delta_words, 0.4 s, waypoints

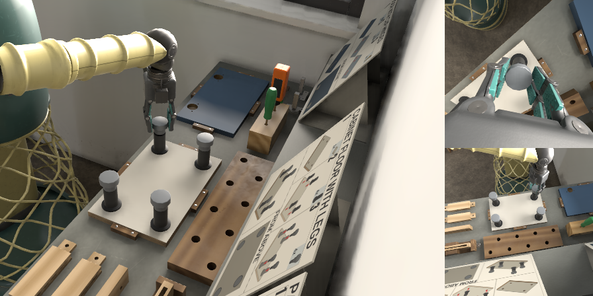R -109 775 1042, 0 100 0, 98 0 22, 45. Camera 894, 5 63 77, 100 -9 0

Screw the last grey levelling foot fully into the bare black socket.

R down 1 away 1 ccw 28 open 12
